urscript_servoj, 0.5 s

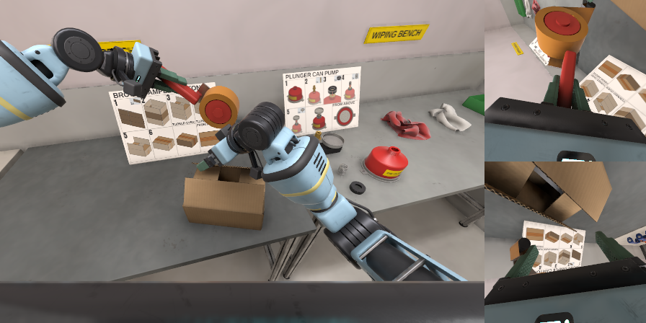R joints 54 2 -42 103 35 -91 7, 478 72 235, 42 52 -75, -79 62 -1, 110. L joints 98 49 -78 90 103 -46 49, 595 172 381, 52 -67 -53, 6 65 -76, 22. Torso joints 519. Base. Head 0 45. Camera 90 1 596, 71 0 -71, 0 -100 0
servoj([0.9381, 0.0276, -0.7265, 1.8041, 0.6157, -1.5920, 0.1289]) # right
rq_move(1) # right
servoj([1.7139, 0.8596, -1.3588, 1.5786, 1.8040, -0.8067, 0.8528]) # left
rq_move(204) # left
set_torso([0.519])
set_base([0.000, 0.000, 0.0000])
set_head([0.0000, 0.7859])

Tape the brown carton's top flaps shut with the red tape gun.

servoj([0.8795, -0.0222, -0.8099, 1.6984, 0.5213, -1.4705, 0.1409]) # right
servoj([1.8094, 0.6999, -1.4985, 1.7301, 1.4924, -0.7506, 1.2875]) # left
rq_move(255) # left
set_base([0.000, 0.000, -0.0001])
set_head([0.0000, 0.7841])
